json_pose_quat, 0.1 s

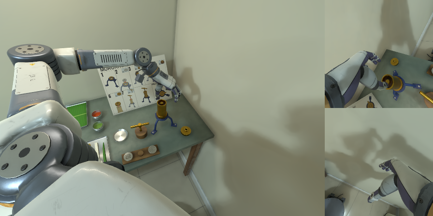R 290 -200 516, 0 0 -100, 87 -50 0, 96, tips 15 -12 123, 21 106 124, 4 106 125, -13 107 122, -28 104 102. L 506 336 229, 4 -3 -100, -48 87 -4, 71, tips 15 -3 125, 24 -90 125, 6 -90 125, -10 -41 62, -22 -40 57. Base. Head 39 47. Camera 111 50 685, 53 42 -74, 62 -78 0
{"right": {"position": [0.290, -0.200, 0.516], "rotation": [0.000, -0.865, -0.501, -0.002], "gripper": 0.096, "thumb": [0.015, -0.012, 0.123], "index": [0.021, 0.106, 0.124], "middle": [0.004, 0.106, 0.125], "ring": [-0.013, 0.107, 0.122], "little": [-0.028, 0.104, 0.102]}, "left": {"position": [0.506, 0.336, 0.229], "rotation": [0.014, -0.251, 0.968, -0.017], "gripper": 0.071, "thumb": [0.015, -0.003, 0.125], "index": [0.024, -0.090, 0.125], "middle": [0.006, -0.090, 0.125], "ring": [-0.010, -0.041, 0.062], "little": [-0.022, -0.040, 0.057]}, "base": [0.000, 0.000, 0.000], "head": [0.675, 0.827]}

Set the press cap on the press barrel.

{"right": {"position": [0.290, -0.200, 0.515]}, "left": {"position": [0.516, 0.303, 0.212], "rotation": [0.011, -0.343, 0.939, -0.007], "thumb": [0.015, -0.003, 0.124], "middle": [0.006, -0.090, 0.126], "ring": [-0.010, -0.041, 0.064], "little": [-0.021, -0.040, 0.058]}}
